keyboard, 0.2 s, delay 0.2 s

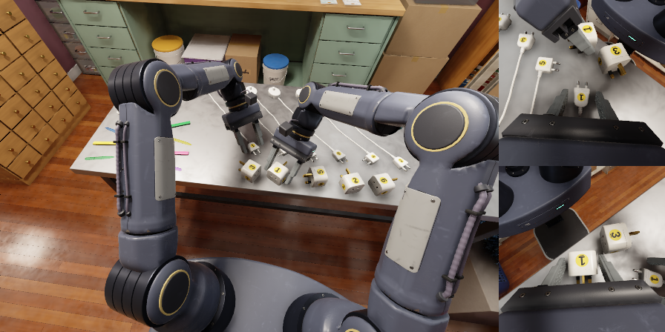R 83 548 358, -36 83 -42, -76 0 65, 63. L 9 558 470, 32 79 -52, -85 0 -53, 52. Camera 576, 0 82 57, 100 0 0

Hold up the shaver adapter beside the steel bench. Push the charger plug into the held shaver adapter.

R> x40 L> x40
